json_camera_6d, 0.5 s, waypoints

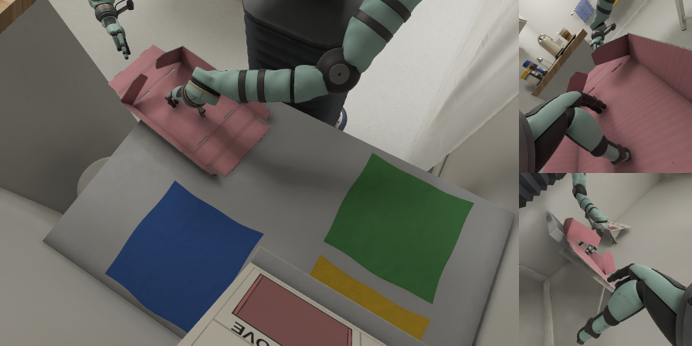R -417 -374 1033, 25 82 52, 28 45 -85, 61, tips 13 -11 103, 13 89 104, 5 37 62. L -197 -180 919, 2 36 93, 89 41 -18, 76, tips 14 3 104, 18 -86 105, 3 -86 105. Base. Camera 1598, -3 -36 -93
{"right": {"position": [-0.417, -0.374, 1.033], "rotation": [0.928, -0.354, 0.112, 0.275, 0.452, -0.848], "gripper": 0.061, "thumb": [0.013, -0.011, 0.103], "index": [0.013, 0.089, 0.104], "middle": [0.005, 0.037, 0.062]}, "left": {"position": [-0.197, -0.180, 0.919], "rotation": [0.450, -0.835, 0.317, 0.893, 0.414, -0.178], "gripper": 0.076, "thumb": [0.014, 0.003, 0.104], "index": [0.018, -0.086, 0.105], "middle": [0.003, -0.086, 0.105]}, "base": [0.000, 0.000, 0.000]}

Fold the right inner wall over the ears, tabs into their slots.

{"right": {"position": [-0.417, -0.373, 1.037], "rotation": [0.925, -0.363, 0.114, 0.282, 0.451, -0.847], "gripper": 0.061, "thumb": [0.013, -0.011, 0.104], "index": [0.013, 0.089, 0.104], "middle": [0.005, 0.037, 0.063]}, "left": {"position": [-0.195, -0.177, 0.925], "rotation": [0.447, -0.837, 0.315, 0.894, 0.406, -0.190], "gripper": 0.075, "thumb": [0.015, 0.002, 0.104], "index": [0.018, -0.086, 0.105], "middle": [0.003, -0.086, 0.107]}, "base": [0.000, 0.000, 0.000]}
